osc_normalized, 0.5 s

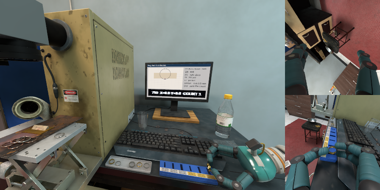R 293 -389 788, 71 61 -34, 70 -65 29, 14, tips 0 -17 130, 12 13 130, -12 16 131. L 94 322 612, 82 -8 -57, -42 60 -68, 126, tips 0 75 145, 12 -74 147, -12 -74 147. Base. Head -36 12. Camera 183 -55 1074, 79 -58 -21, -59 -81 0

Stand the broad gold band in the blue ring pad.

[0.016, 0.012, -0.027, 0.000, 0.000, 0.000, 1.00, 0.000, 0.000, 0.000, 0.000, 0.000, 0.000, 0.000, 0.000, 0.000, 0.000, 0.000, 0.000, 0.000, 0.000, 0.000, -1.00, 0.000, 0.000, 0.000, 0.000, 0.000, 0.000, 0.000, 0.000, 0.000, 0.000, 0.000, 0.000, 0.000, 0.000]
